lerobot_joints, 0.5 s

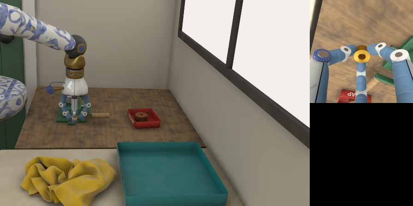R joints 80 63 78 122 -72 67 -54, 416 -146 63, 0 0 -100, 0 100 0, 21, tips 0 -18 146, 16 10 146, -17 9 146. Torso joints 524. Base. Camera 444 -1360 586, 19 92 -35, 98 -17 8
{"j1.pos": 79.8, "j2.pos": 62.7, "j3.pos": 78.2, "j4.pos": 121.9, "j5.pos": -71.7, "j6.pos": 66.6, "j7.pos": -54.4, "grip.pos": 15, "thumb_x.pos": 0.0, "thumb_y.pos": -18.1, "thumb_z.pos": 146.2, "index_x.pos": 16.2, "index_y.pos": 9.7, "index_z.pos": 145.8, "middle_x.pos": -16.6, "middle_y.pos": 9.0, "middle_z.pos": 146.2, "t1.pos": 524.0, "forward.pos": 0.0, "left.pos": 0.0, "turn_left.pos": 0.0}

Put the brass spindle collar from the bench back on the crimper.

{"j1.pos": 77.7, "j2.pos": 52.6, "j3.pos": 93.0, "j4.pos": 123.6, "j5.pos": -56.5, "j6.pos": 72.6, "j7.pos": -48.3, "grip.pos": 5, "thumb_x.pos": 0.0, "thumb_y.pos": -7.5, "thumb_z.pos": 141.5, "index_x.pos": 3.5, "index_y.pos": 2.2, "index_z.pos": 138.9, "middle_x.pos": -3.6, "middle_y.pos": 2.2, "middle_z.pos": 139.3, "t1.pos": 523.1, "forward.pos": 0.1, "left.pos": 0.0, "turn_left.pos": 0.0}
